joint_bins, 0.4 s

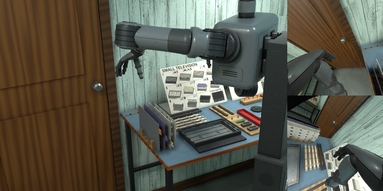R joints 2 -10 42 142 21 -110 -47, 349 -411 348, 2 -8 -100, 97 25 0, 73, tips 17 2 124, 28 91 125, 6 92 125, -13 40 67. L joints 88 57 -85 100 -117 63 -109, 587 63 403, 0 0 -100, -100 0 0, 96, tips 17 13 122, 29 -106 123, 6 -107 125, -18 -107 121. Torso joints 866. Base. Camera -432 1310 968, 56 -73 -39, -81 -59 -5

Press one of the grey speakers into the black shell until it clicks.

77 169 102 107 184 173 87 195 128 128 128 128 128 128 128 128 128 128 128 128 128 128 128 128 128 128 128 255 128 128 128 128 128 128 128 128 128 128 128 128 128 128 128 128
